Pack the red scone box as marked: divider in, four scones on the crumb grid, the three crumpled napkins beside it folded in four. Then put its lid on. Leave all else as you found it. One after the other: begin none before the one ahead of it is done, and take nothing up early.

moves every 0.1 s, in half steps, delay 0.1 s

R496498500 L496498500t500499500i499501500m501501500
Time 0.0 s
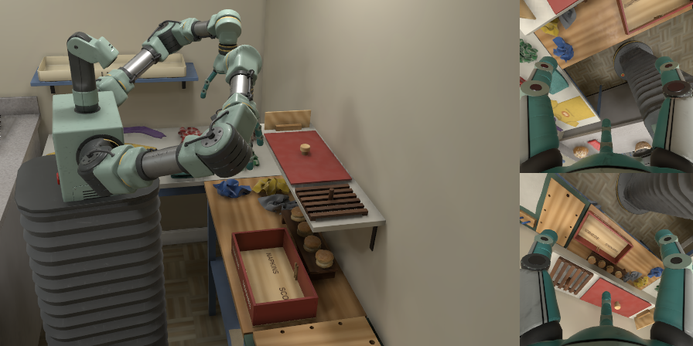C529 R491649554500600500468500595142t500418647i571541647m429541647e481616490 L478649653500600500532500405142t500582647i571459647m429459647e424611693

L500498504t500491500i492505500m508505500
L507498512500500498500t500488500i490506500m510506500
L517498523500502494500t500489500i490505500m510505500
L526498533502502492500t500492500i491505500m510505500
L534498542503502490500t500494500i490505500m510505500
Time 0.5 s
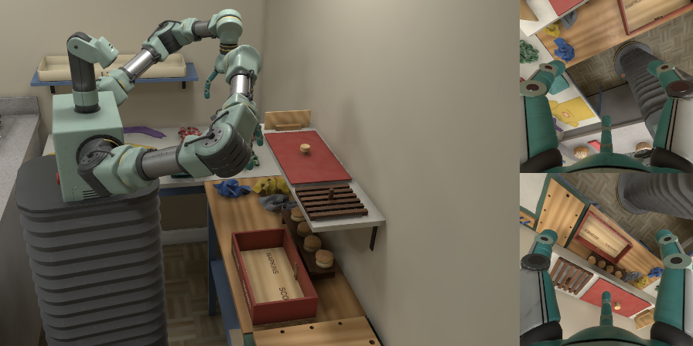C529 R491649554500600500468500595142t500418647i571541647m429541647e481616490 L480649655501600500532500405123t500569647i560465647m440465647e424612694

L539498550503502490500t500495500i490506500m510506500
L543498552503504488500t500495500i491506500m509506500
L545498554503504488500t500493500i490506500m510506500
L547498553505504488500t500492500i490506500m510506500
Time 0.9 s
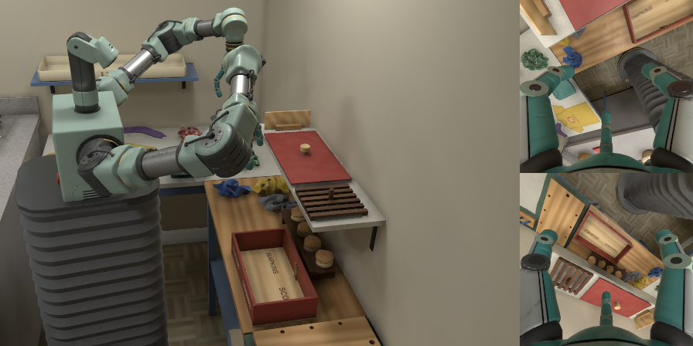C529 R491649554500600500468500595142t500418647i571541647m429541647e481616490 L487649662506600501530499405103t500563647i550471647m450471647e424612694

L547498553505504488500t500492500i490506500m510506500
L547500551505504488500t500492500i490506500m510506500
L547500551503504488500t500491500i490506500m510506500
L547498551503502488500t500491500i495502500m505503500
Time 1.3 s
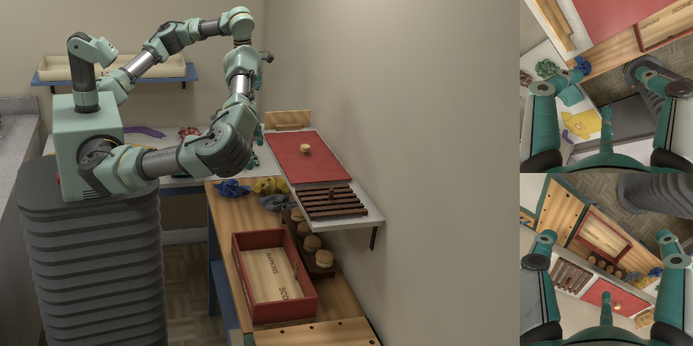C529 R491649554500600500468500595142t500418647i571541647m429541647e481616490 L497649673514599503528499404075t500552647i537479647m463479647e425613693

L549498551503504486500t500489500i495502500m504502500
L550500549505504486500t500488500
L550504549505504486500t500496499i493504498m508504498
L550508547505502488500t500488496i482511493m519511493
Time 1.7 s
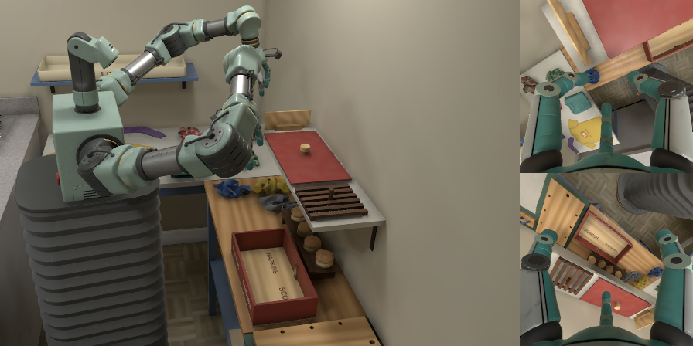C529 R491649554500600500468500595142t500418647i571541647m429541647e481616490 L505649680520598504526499403060t500541647i532481647m468481647e427614693

L550516545505502488500t500495499i496503499m504503499
L548522543505502488500t500498501i505497502m494497502
L546528540505504488500
L544534538503504488500
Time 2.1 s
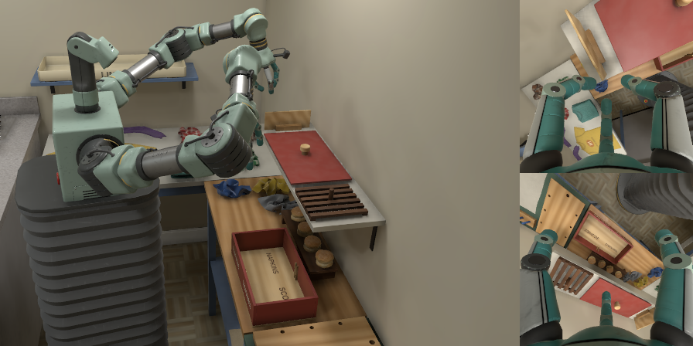C529 R491649554500600500468500595142t500418647i571541647m429541647e481616490 L515653689527596506524499403047t500534646i526485646m473485646e432619690

L544536538503504488500
L540538536503502488500
L536534532505502490500
L529530524502502492500
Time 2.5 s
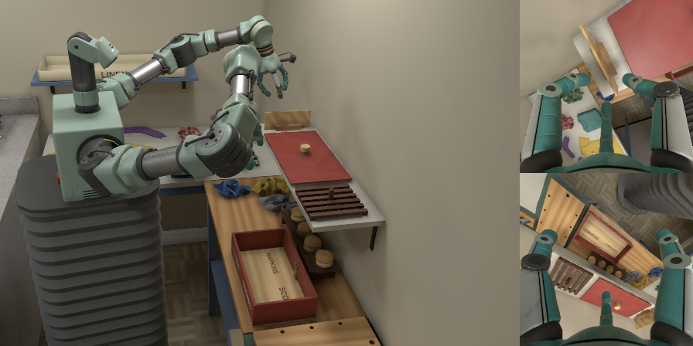C529 R491649554500600500468500595142t500418647i571541647m429541647e481616490 L523658695533594507522499402054t500535647i530482647m469482647e435623689

L521522515502502494500
L512512509
hold
L498500502
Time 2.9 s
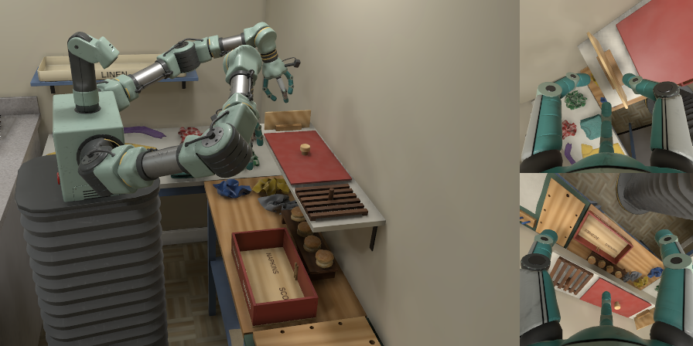C529 R491649554500600500468500595142t500418647i571541647m429541647e481616490 L528663699536593508521500402054t500535647i530482647m469482647e438627688

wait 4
R498498500 L494496498
L492496498
L490494497
L492496498
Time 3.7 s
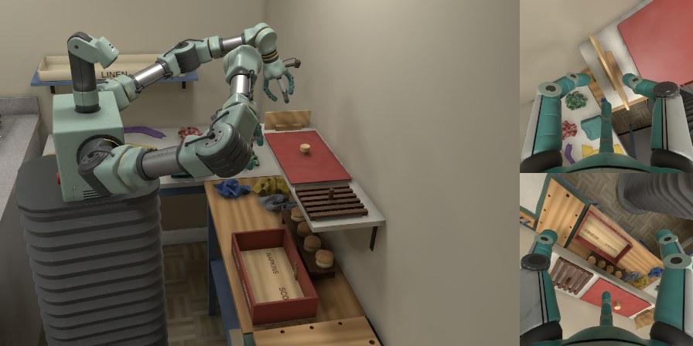C529 R491649554500600500468500595142t500418647i571541647m429541647e481616490 L528663699536593508521500402054t500535647i530482647m469482647e438627688

hold
hold
L500504498t500497500i497502500m503501500
L502510498t500495500i495503500m505503500
L506520496t500495500
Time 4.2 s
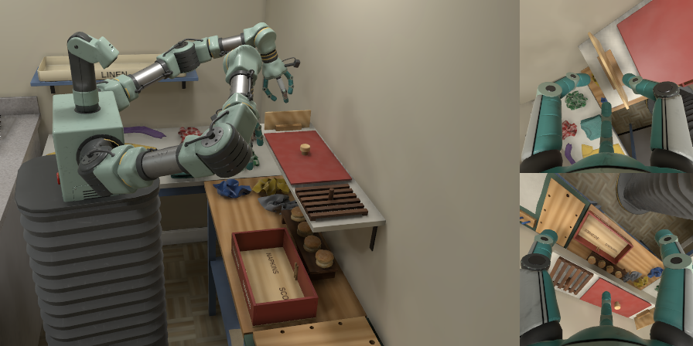C529 R491649554500600500468500595142t500418647i571541647m429541647e481616490 L528663699536593508521500402054t500535647i530482647m469483647e438627689

L510526497t500496499i495503498m505503498
L510536495t500489497i487508495m513508495
L510542497t500499500i500501500m501500500
L506546496
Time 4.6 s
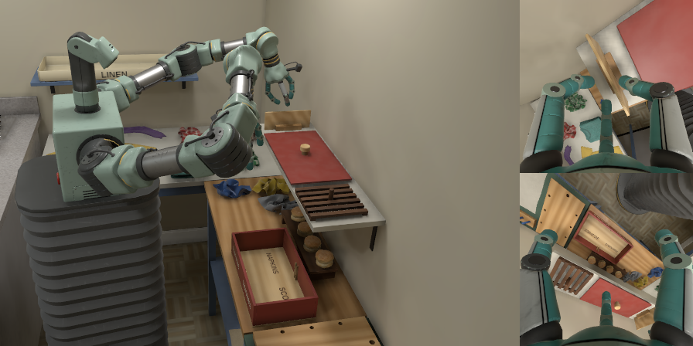C529 R491649554500600500468500595142t500418647i571541647m429541647e481616490 L530668699536593508521500402037t500527646i522487645m477487645e439629688

L502544498
L498542498i503498501
L498536500
L496528500
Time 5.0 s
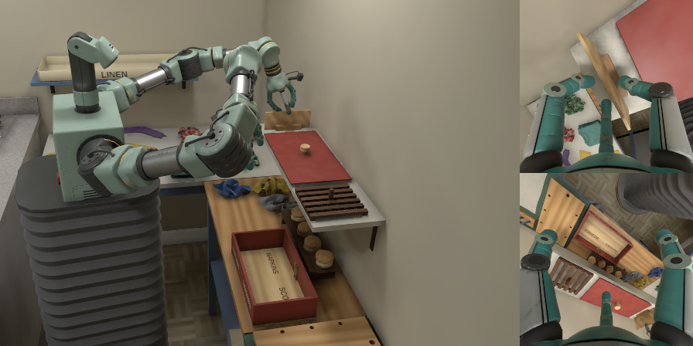C529 R491649554500600500468500595142t500418647i571541647m429541647e481616490 L531676698536593508521500402041t500529646i525486646m476486646e440634689

L496520500
hold
hold
hold
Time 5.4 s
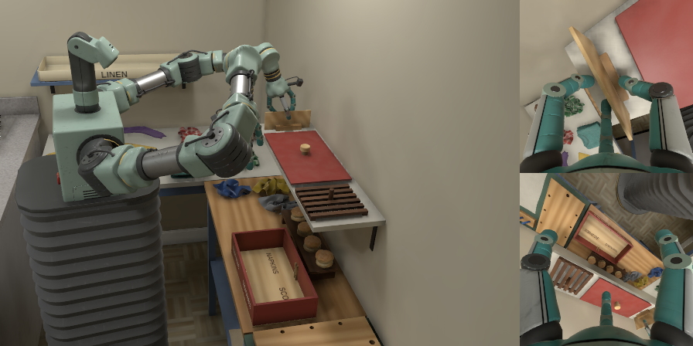C529 R491649554500600500468500595142t500418647i571541647m429541647e481616490 L531680698536593508521500402041t500529647i525486647m475485646e440636690

hold
Lt500495500i496502500m504503500
hold
Lt500495500i496502500m504503500
Lt500495500i496502500m504502500
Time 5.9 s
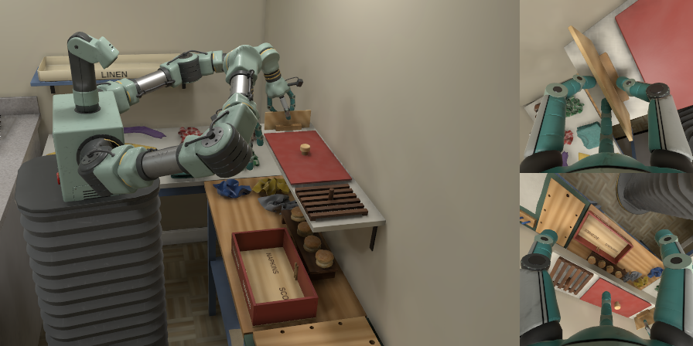C529 R491649554500600500468500595142t500418647i571541647m429541647e481616490 L531680698536593508521500402034t500525647i522487647m478488647e440636690

Lt500495500i496502500m504502500
Lt500495500i496502500m504502500
Lt500495500i496502500m504502500
Lt500495500i496503500m504502500
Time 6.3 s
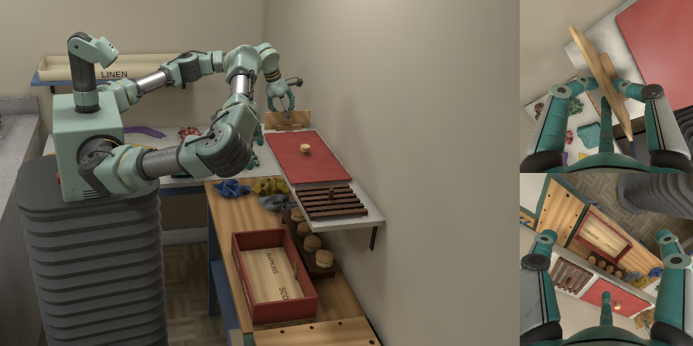C529 R491649554500600500468500595142t500418647i571541647m429541647e481616490 L531680698536593508521500402023t500518647i518490647m483490647e440636690

Lt500495500i496503500m504503500
Lt500495500i496503500m504503500
Lt500495500i495502500m504503500
Lt500495500i495502500m505503500
